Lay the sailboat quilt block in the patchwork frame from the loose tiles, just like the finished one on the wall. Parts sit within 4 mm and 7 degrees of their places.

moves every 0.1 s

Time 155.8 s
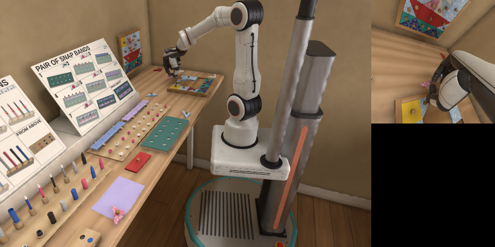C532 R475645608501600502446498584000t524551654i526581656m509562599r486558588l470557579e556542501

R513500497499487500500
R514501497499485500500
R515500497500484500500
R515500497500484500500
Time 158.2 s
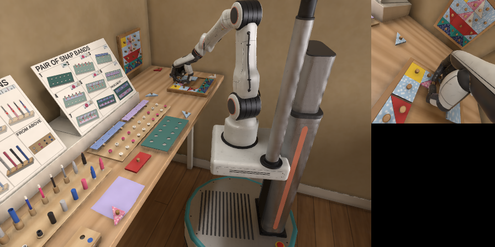C532 R491655601499600502409498541000t524551654i526581656m509562599r486558588l470557579e557543509

hold
Rt500501500
Rt500501500i500499500
Rt500499500i500501500
Rt500498500i500502500
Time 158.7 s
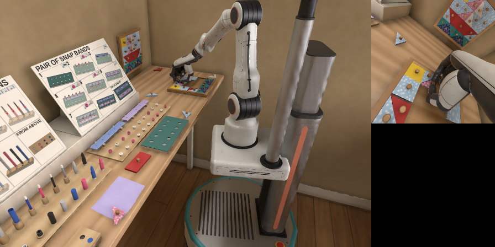C532 R491655601499600502409498541000t524550654i526582656m509562599r486558588l470557579e557543509

Rt500497500i500503500
hold
Rt500499500m500500503r500500502l500499502
Ri499501500r500500503
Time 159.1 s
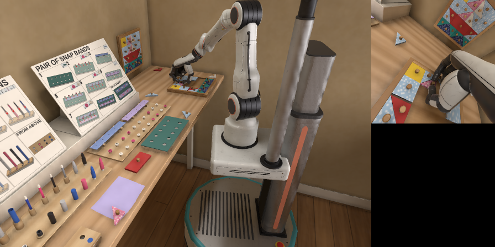C532 R491655601499600502409498541004t524548654i526585657m509562600r486558589l469556581e557543509

R500497499m500500503r500500503l500500502
R500491499m500500503r500500503l501500503
R499485501500502500500m500500503
R498480503500506500500m500500503r500499502
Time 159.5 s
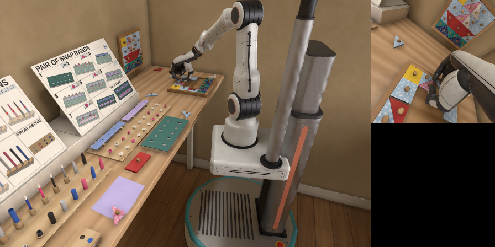C532 R490651602499600502410498543005t524548654i525586657m509562604r486558593l470556584e558543507

R497482507500513500500
R497489511500521500500l500500501
R496495513500523499500
R496498511500521500500
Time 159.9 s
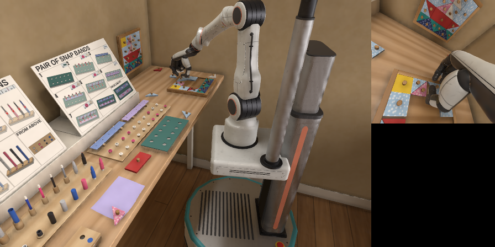C532 R488646608500600501426499568005t524548654i525586657m509562605r486557594l469556585e558542503

R496499510501518500500
R497500509501517499500
R497500509501517499500
R497500509501517500500
